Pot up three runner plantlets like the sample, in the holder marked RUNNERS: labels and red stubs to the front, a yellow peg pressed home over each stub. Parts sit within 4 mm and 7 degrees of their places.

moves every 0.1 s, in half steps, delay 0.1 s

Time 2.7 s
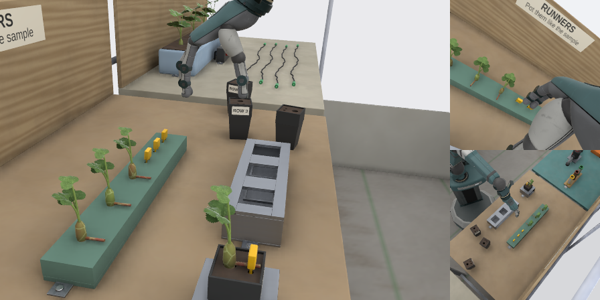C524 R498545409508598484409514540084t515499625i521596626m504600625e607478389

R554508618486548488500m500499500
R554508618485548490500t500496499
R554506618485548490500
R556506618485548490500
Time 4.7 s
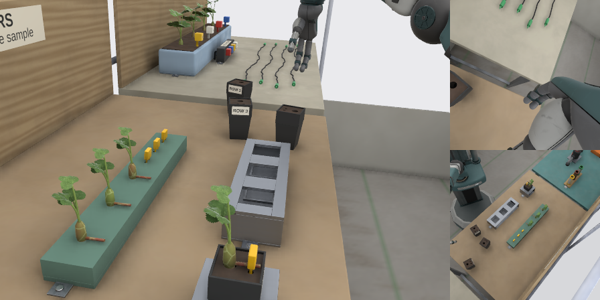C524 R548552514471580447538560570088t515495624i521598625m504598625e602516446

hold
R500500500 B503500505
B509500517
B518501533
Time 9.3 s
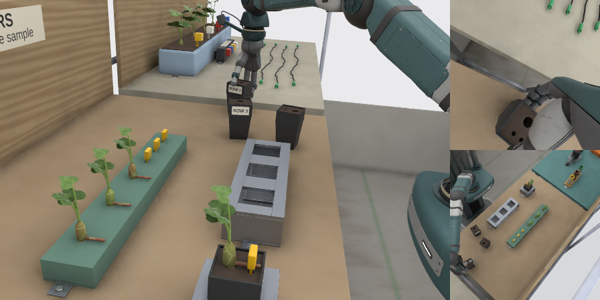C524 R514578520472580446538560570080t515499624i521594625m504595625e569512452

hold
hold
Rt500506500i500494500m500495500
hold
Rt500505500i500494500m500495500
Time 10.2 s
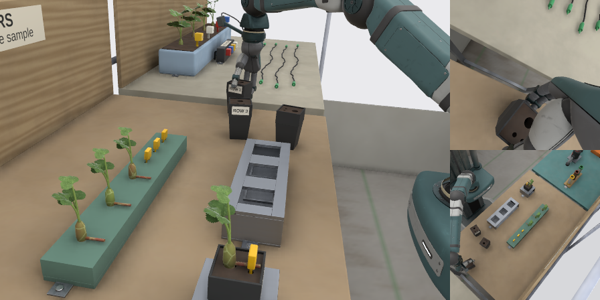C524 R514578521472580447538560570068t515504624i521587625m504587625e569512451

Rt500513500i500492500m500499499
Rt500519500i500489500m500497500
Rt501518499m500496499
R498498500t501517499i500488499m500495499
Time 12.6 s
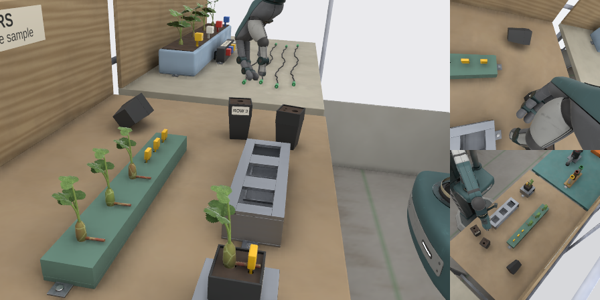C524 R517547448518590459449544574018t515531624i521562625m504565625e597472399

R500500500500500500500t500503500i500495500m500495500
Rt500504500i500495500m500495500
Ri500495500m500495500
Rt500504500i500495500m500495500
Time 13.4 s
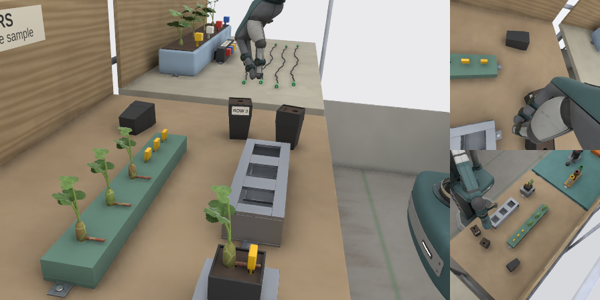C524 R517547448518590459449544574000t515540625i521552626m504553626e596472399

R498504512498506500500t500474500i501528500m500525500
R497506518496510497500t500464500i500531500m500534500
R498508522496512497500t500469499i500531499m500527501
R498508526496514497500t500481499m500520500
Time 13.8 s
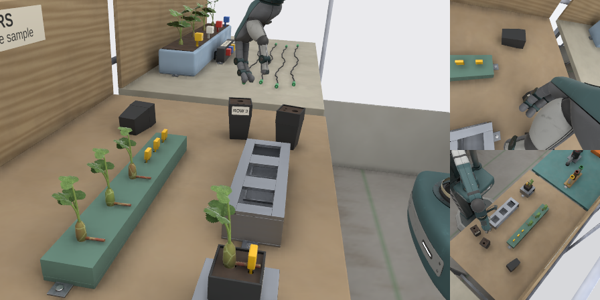C524 R517548451517589457453546576060t515509625i521583626m504584626e595472400

R496510528494516497500
R495512534494518497500m500505499
R494512536495520495500
R496512538495520495500
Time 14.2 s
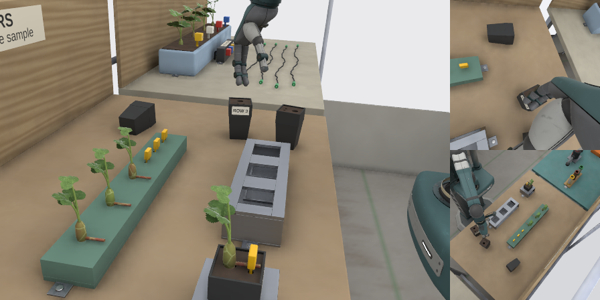C524 R516550457513587452465550579087t515496624i521598625m504598625e590474405

R495514542495522495500
R494514539495522495500
R494514538495520495500
R496514536495518495500
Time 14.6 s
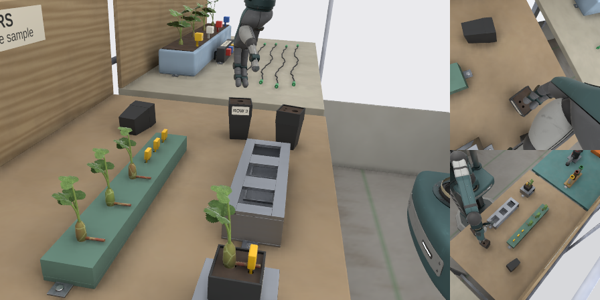C524 R514553465508584446479555581088t515495624i521598625m504598625e585477411

R495512534495518495500
R495510530496516497500
R496510528496514497500
R498508522496512497500
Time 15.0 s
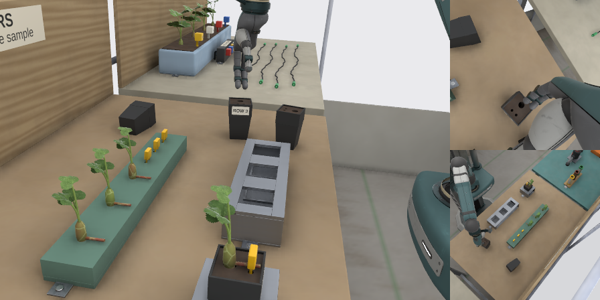C524 R513555472503581442491558581088t515495624i521598625m504598625e580480417

R497506520496510497500
R497506516498508498500
R498504514498508498500
R498504510
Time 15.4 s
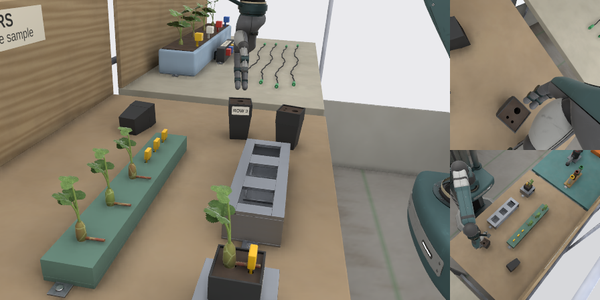C524 R512557476501580440499560580088t515495624i521598625m504598625e578483421

R499500504500502500500
hold
hold
R500528500t500504500i500496500m500496500
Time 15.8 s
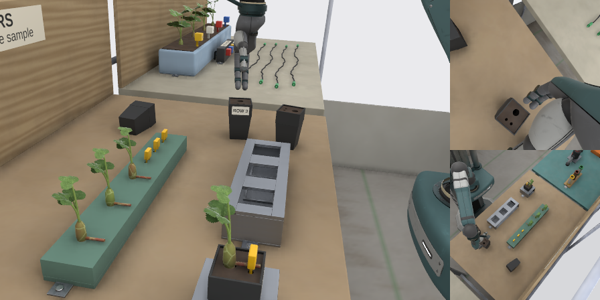C524 R512557477500580440500560580088t515495624i521598625m504598625e577484422

R502556498t500505501i500497500m500498500
R502574498t500503500i500498500m500497500
R500578500t500506500i500497500m500498500
R500566500t500499500i500499500m500499500
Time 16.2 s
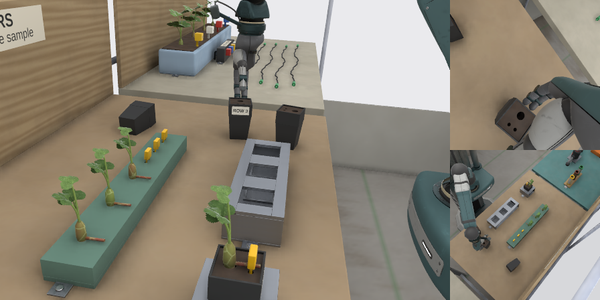C524 R512569477500580440500560580080t515500625i521594625m504595625e576485424

R500548500t500498500
R500524500i500501500
R500506500i500501500
hold
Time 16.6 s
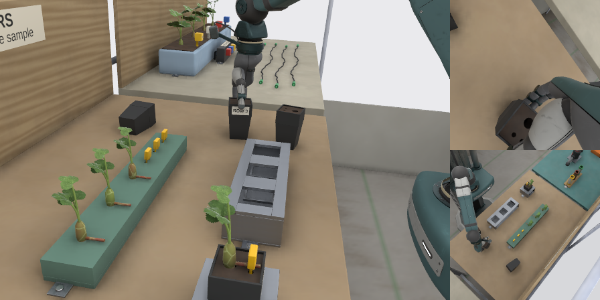C524 R512578477500580440500560580080t515499625i521594625m504594625e574487426

hold
R500500500t500504500i500495500m500495500
hold
Rt500504500i500495500m500495500
Rt500504500i500495500m500495500
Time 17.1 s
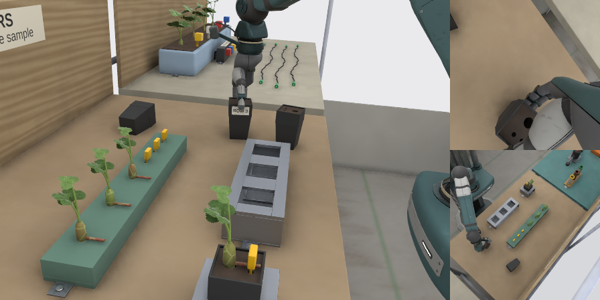C524 R512578477500580440500560580073t515502625i521590625m504591625e574487426

Ri500495500m500495500
Rt500499500i500501500m500495500
Rt500503500i500498500m500499500
Rt500511500i500494500m500499500
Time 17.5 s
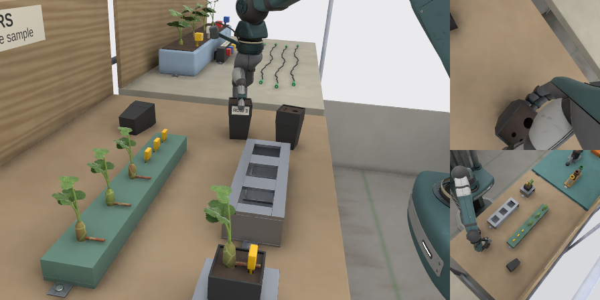C524 R512578477500580440500560580068t515503625i521587625m504586625e574487426

Rt500517500i500490500m500497500
Rm500496500
R500500500t501516499i500489499m500493499
R500496500
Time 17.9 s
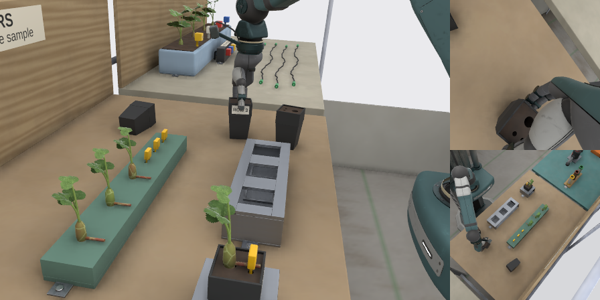C524 R512578477500580440500560580064t515507625i521586626m504587626e574487426

R500490500m500493499
R500482500
R500474500t500515499i499487499m500491499
R500458500t500514499i499487499m500491499
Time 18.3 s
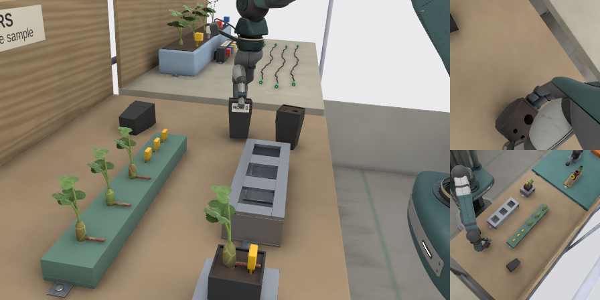C524 R512575477500580440500560580057t516512624i521583625m504584625e574486425

R500444500t500513499i500487499m500491499
R500438500t500514499m500492499
R500442500i500488499
R500464500
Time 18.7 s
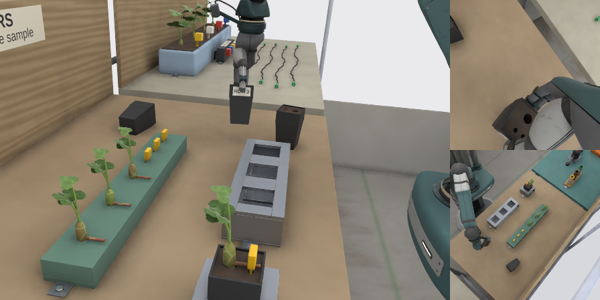C524 R512565477500580440500560580053t515512624i521581625m504581625e576484423

hold
hold
hold
R502498474502488502500
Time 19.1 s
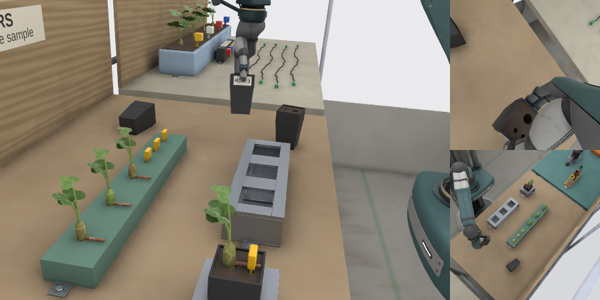C524 R512560477500580440500560580053t515512624i521580625m504581625e577484423

R503498446503474505500
R505494420507462505500
R507494406507454507500
R508494398509450508500
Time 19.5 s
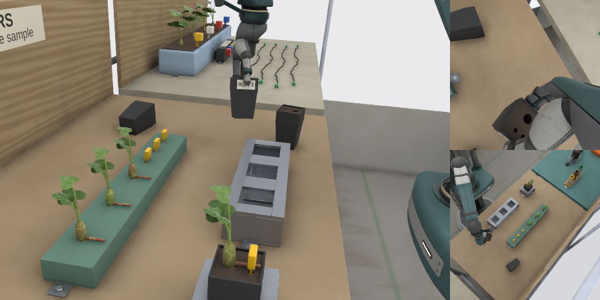C524 R513560467508582443485558580053t515512624i521580625m504581625e581479415

R507494396509448508500
R506494398509448506500
R506494400509448506500
R506492402509448506500
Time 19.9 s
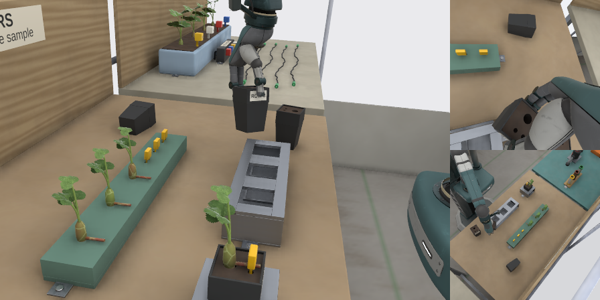C524 R516559445523586455452550572053t515512624i521580625m504581625e591473402

R506494402509448506500
R505494404509448506500
R505494406509448506500
R505494406509448508500
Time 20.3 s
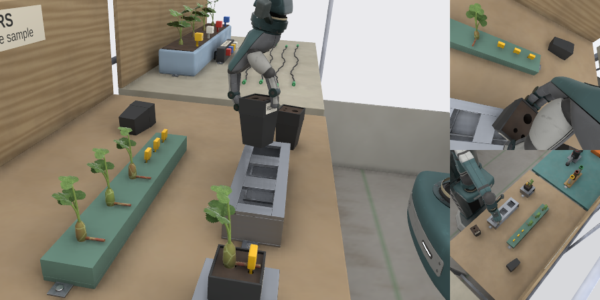C524 R518558425533590473425543550053t515512624i521580625m504581625e601471393

R505496410507450507500
R504506428505460505500
R500516449504474503500t502515499
R499514471502488502500
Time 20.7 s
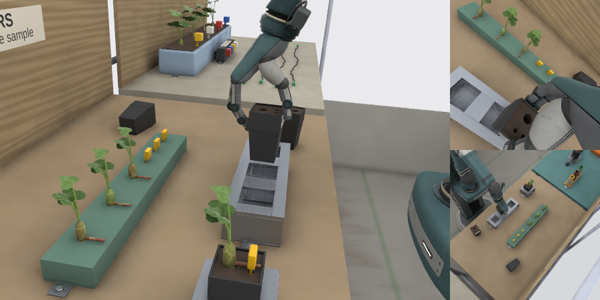C524 R520558409535593491410536523053t515512624i521580625m504581625e609471390

R498506488500496500500
hold
R498498498
R500502498500500502500
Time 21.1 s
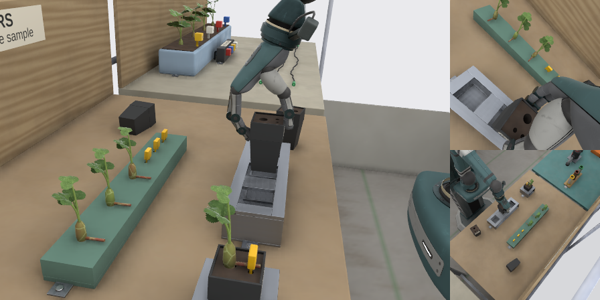C524 R519560405536593494408536517053t516512624i521580625m504581625e610471390

R498518500501498504500
R496536499503496507500
R496546499501498506500
R498546500t500515498
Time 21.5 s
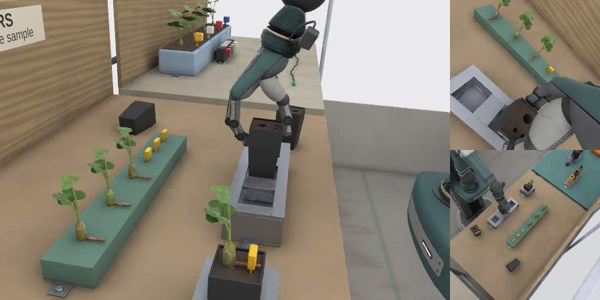C524 R519564405533594496407533516053t516512624i521580625m504581625e609471390

R500540500
R500530500
R500520500
R500516500
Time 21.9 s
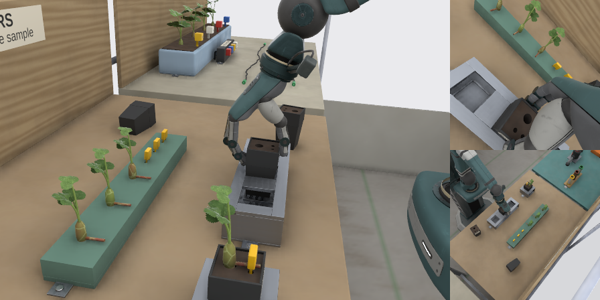C524 R519573405532595496407532516053t516512624i521580625m504580625e605471391

hold
hold
hold
R500498502500498498500
R500490502
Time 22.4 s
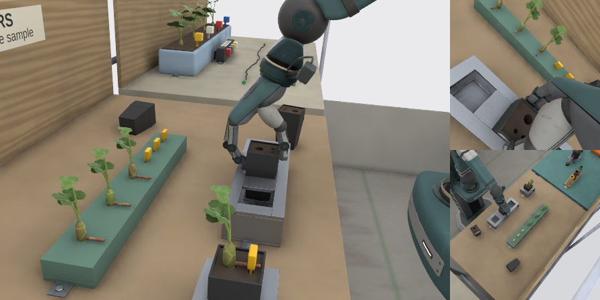C524 R519574405531595496406531517053t516511624i521579625m504579625e605471391

R500490502
hold
hold
hold
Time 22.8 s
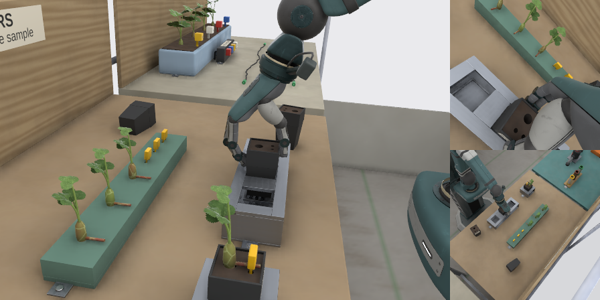C524 R519573406532595496407532516053t515512624i521579625m504579625e605471391

R500502500500500502500
R502506500499502504500
R502510500
R500510500
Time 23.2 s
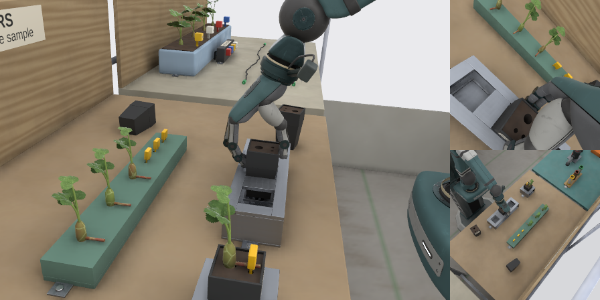C524 R519573406531595496406531516053t515512624i521579625m504579625e605471391

R498506500
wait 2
Rt500508500i500495500m500497500
R500500500t500501500i501500500m500500501
Rt500498500i500502500m500502500
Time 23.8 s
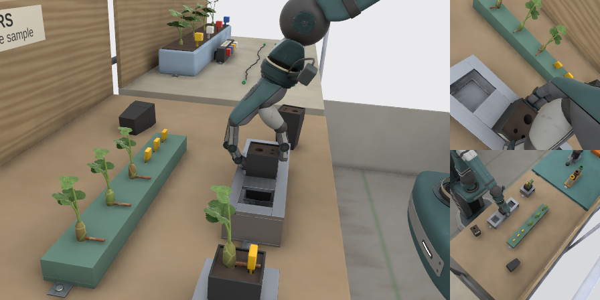C524 R519575406530595496406530517053t515511624i521579625m504580626e605471391

R500498500t500499500i500501500
R500488500t500498500i500503500m500503499
R500474500t500495500i500507500m500506500
R502454502t500484500i500518500m500517500
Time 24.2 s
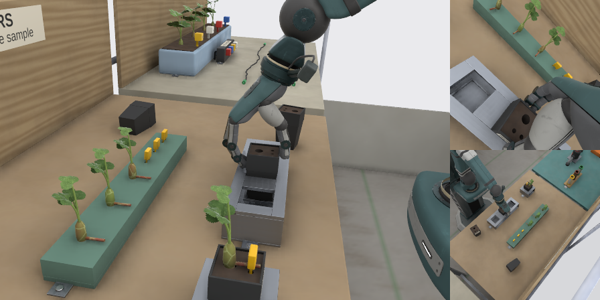C524 R519574405530595496406531517058t515509624i521581626m504582625e606471391

R503442505498506500500t500487500i500515500
R507448521492532499500t500493500
R512464540484558497500
R516482551482572497500
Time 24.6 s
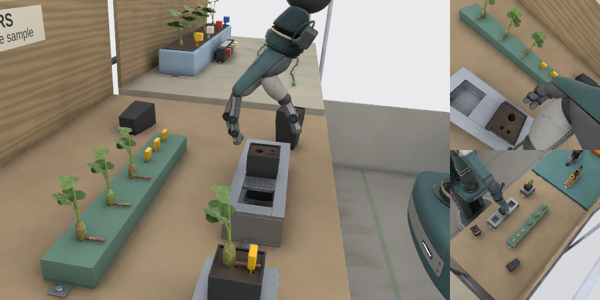C524 R519563407530595490408531525088t515495624i522598626m504598625e611471389

R522494552482576497500
R522498554482576499500
R524498554484578499500
R524498554484576499500
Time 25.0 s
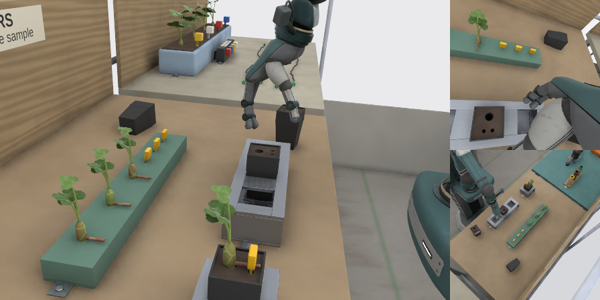C524 R523560418515591461440540569088t515495624i522598626m504599625e612471388

R526498555484576499500
R526500553484578499500
R526500553486578500500
R526498553486576500500
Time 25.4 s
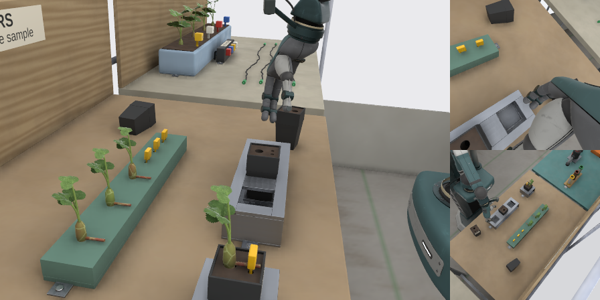C524 R527560428488585449487550586088t515495624i522598626m504599625e612471388

R526498551486578500500
R527498549488578500500
R527498549488576500500
R527498549488578500500
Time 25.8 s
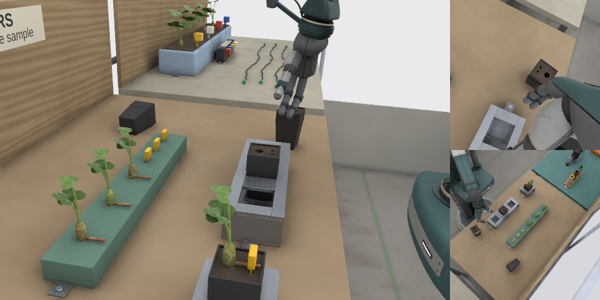C524 R531559438459580456535558573088t515495624i522598626m504599625e612471387

R525498549488578498500
R523496548490578498500
R523498548490578498500
R523496546490578496500
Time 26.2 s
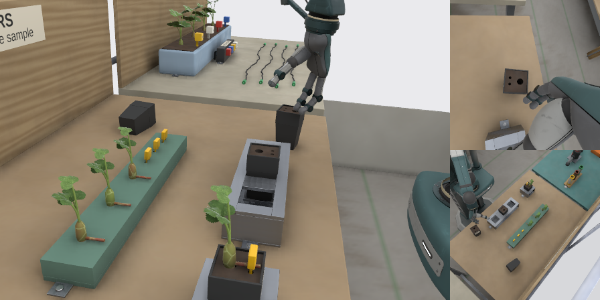C524 R535558450440577480569563537088t515495624i522598626m504599625e610471388

R521496546490578496500
R517496545492576497500
R516498541494570497500
R513498534494556497500
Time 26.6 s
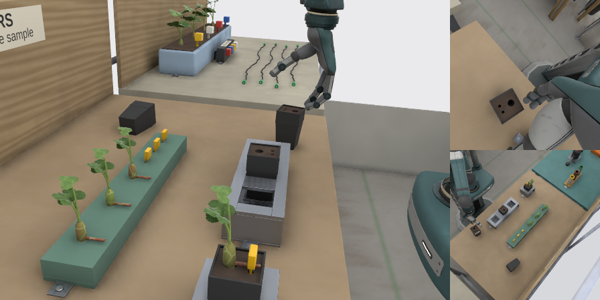C524 R539557461439579511578562489088t515495624i522598626m504599625e606471392

R508498524496540497500
R504498513498522498500
hold
R500500500
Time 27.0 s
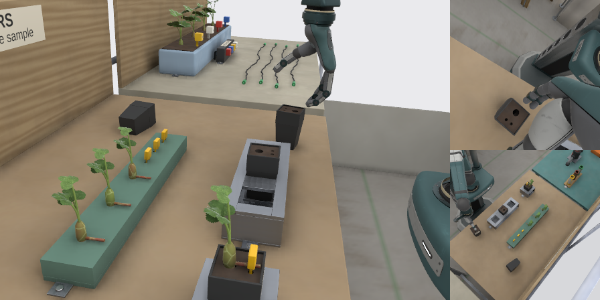C524 R541557466445580524573560468088t515495624i522598626m504599625e604471395

hold
R500506500t500504500i500496500m500496500
R500528500t500505501i499498500m500499500
R498552500t500503500i500497500m500497500
R498570500t500504500i500498500
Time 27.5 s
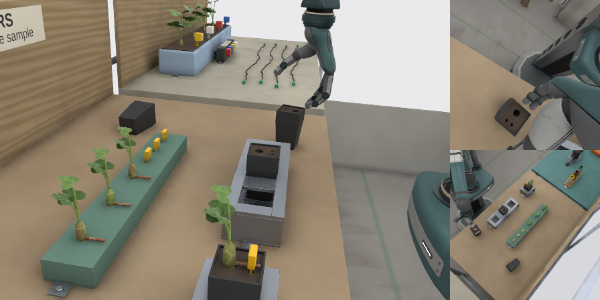C524 R541558465445580524573560468084t515497625i521596626m504597625e603471396

R500578500t500500499i500499500
R500566500t500504500i500497500m500498500
R500546500t500498500i500501500m500499500
R500524500i500501500
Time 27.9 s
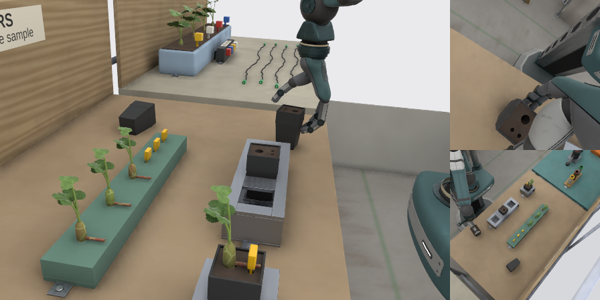C524 R541575466445580523574560468078t515501624i521593626m504595625e599472401

hold
hold
hold
Rt500504500i500496500m500495500
hold
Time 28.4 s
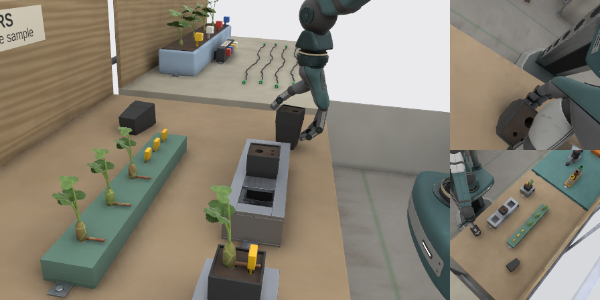C524 R541578466445580524574560468080t515499625i521594626m504594625e597472402

Rt500504500i500496500m500495500
Rt500504500i500496500m500495500
Rt500504500i500496500m500495500
Rt500501500i500496500m500495500
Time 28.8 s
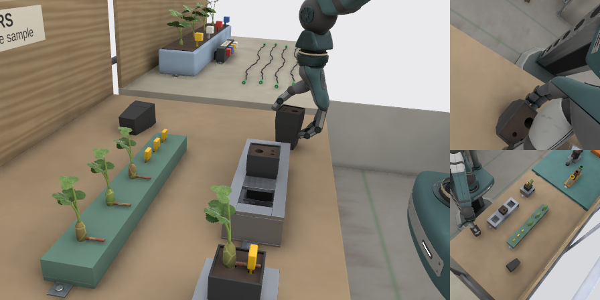C524 R541578466445580524574560469069t515504625i521588626m504588625e597472402

Rt500499500i500496500m500501500
Rt500506500i500498500m500499500
Rt500513500i500496500m500497499
Rt500518499i500492500m500494499
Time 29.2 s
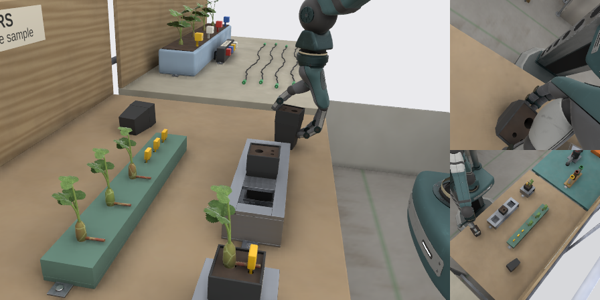C524 R541578466445580524574560469067t515505624i521586626m504587625e597472402

R500498500
R500492500t501516499i500489499m500492499
R500482500i499488499
R500470500t501515499i499487499m500491499
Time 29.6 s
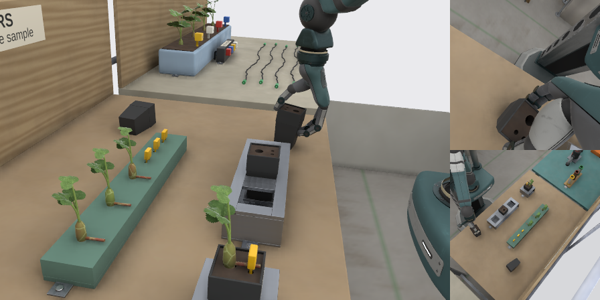C524 R541577466445580523574560468061t515510624i521585626m504585625e598472402

R502456500502494500500t500514499i499488499m500491499
R504440501502482502500t500514499i500488499m500491499
R510444504504468503500
R513464506506454503500
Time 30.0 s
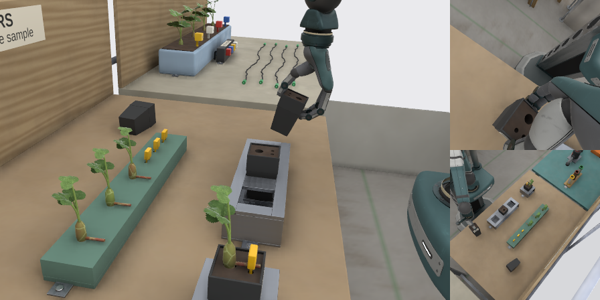C524 R542566465442579519576561476053t515513624i521581625m504581625e601471398

R515478508508444503500
R515482508508442503500
R515480507510442502500
R513482506510440502500
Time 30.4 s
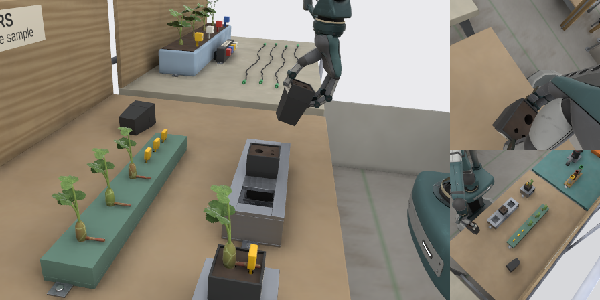C524 R544561466437578498577563511053t515513624i521581625m504581625e605471394

R513482506510440500500
R513482508511442498500
R511482506511442498500
R511482506511442498500
